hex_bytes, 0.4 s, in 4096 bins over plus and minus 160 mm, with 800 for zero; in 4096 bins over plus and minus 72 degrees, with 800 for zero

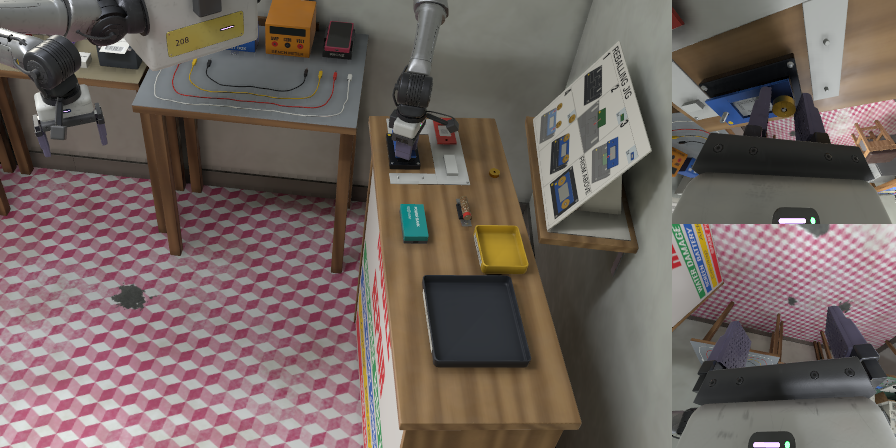R -449 963 1153, 4 100 -2, -94 3 -35, 94. L 233 1211 1469, 0 100 0, -41 0 -91, 31. Base. Camera 1262, 4 71 70, 100 -5 0

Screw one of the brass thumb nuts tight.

8008008008008008000008058057F67FA80327DAA4800800800
